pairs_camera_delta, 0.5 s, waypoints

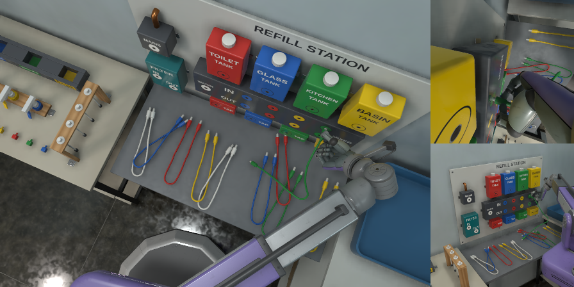R 297 -28 1007, -57 -73 38, 15 36 92, 0, tips 13 37 105, 19 58 104, 7 32 70, -8 29 64, -17 31 56. Base. Camera 2017, -1 -25 -97

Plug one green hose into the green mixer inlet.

position x=+6 y=-14 z=+1 rotation rx=-2.6 ry=-0.5 rz=+2.1 grip=+1 thumb thumb_x=+8 thumb_y=+27 thumb_z=-23 index index_x=+6 index_y=-24 index_z=-23 middle middle_x=+0 middle_y=+0 middle_z=+0 ring ring_x=+0 ring_y=+0 ring_z=-2 little little_x=+0 little_y=+0 little_z=+1 | base forward=+0 left=+0 turn_left=+0.0
